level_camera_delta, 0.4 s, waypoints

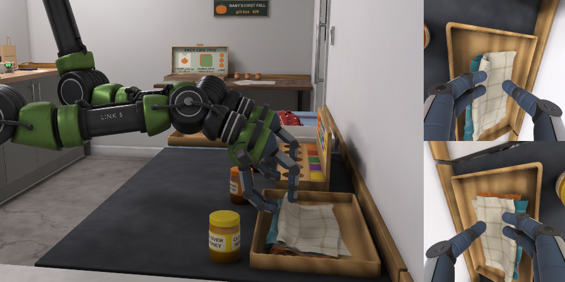R 126 296 843, 48 87 -8, -86 49 15, 22, tips 0 -20 145, 12 19 146, -12 19 147. L 160 296 1048, 48 87 -8, 86 -49 -14, 22, tips 0 20 146, 12 -19 147, -12 -19 147. Base. Camera 399, 0 21 98, 100 0 0

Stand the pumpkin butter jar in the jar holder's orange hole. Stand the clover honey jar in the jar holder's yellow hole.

R474467506502499513499t500500500i500500500m500500500 L472466503502501513500t500500500i500500500m500500499 B500500500
